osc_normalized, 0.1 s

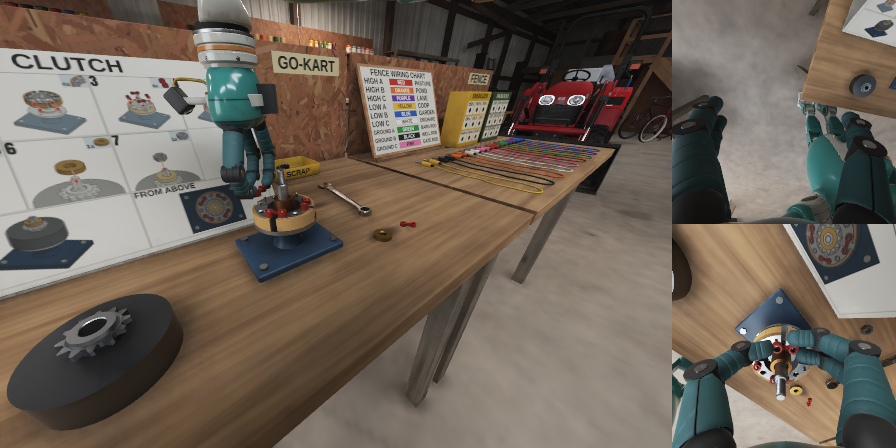R 465 -202 92, -1 -1 -100, 70 -71 0, 17, tips 0 -19 130, 12 11 129, -12 20 132. L 445 356 426, 0 0 -100, 0 -100 0, 126, tips 0 75 145, 12 -74 147, -12 -74 147. Base. Head -46 30. Camera 171 -65 213, 60 -62 -50, -72 -70 0

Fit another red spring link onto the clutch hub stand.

[-0.011, -0.001, -0.012, 0.002, -0.001, 0.017, 0.96, 0.000, 0.000, 0.000, 0.000, 0.000, 0.000, 0.000, 0.000, 0.000, 0.000, 0.000, 0.000, 0.000, 0.000, 0.000, -1.00, 0.000, 0.000, 0.000, 0.000, 0.000, 0.000, 0.000, 0.000, 0.000, 0.000, 0.000, 0.000, 0.000, 0.000]
